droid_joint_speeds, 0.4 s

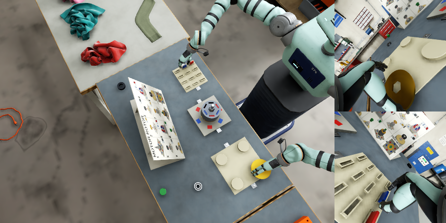R joints 34 87 -40 103 76 -50 50, 511 -429 37, 0 0 -100, 100 -1 0, 22, tips 12 15 105, 13 63 105, 6 37 62. L joints 92 83 -109 125 44 -55 109, 485 279 44, 8 -1 -100, -100 1 -8, 81, tips 13 22 96, 17 -101 97, 3 -102 98. Torso joints 230. Base. Camera 930 186 1279, -14 -31 -94, -86 50 -4

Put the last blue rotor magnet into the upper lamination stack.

[0.00, -0.01, 0.00, -0.01, -0.02, 0.00, 0.00, 0.81, 0.000, 0.012, 0.000, 0.000, -0.010, 0.000, 0.000, 0.000, 0.000, 0.00, 0.00, 0.00, 0.00, 0.00, 0.00, 0.00, 0.00, 0.000, 0.000, 0.000, 0.000, 0.000, 0.000, 0.000, 0.000, 0.000, 0.000, 0.000, 0.000, 0.000]
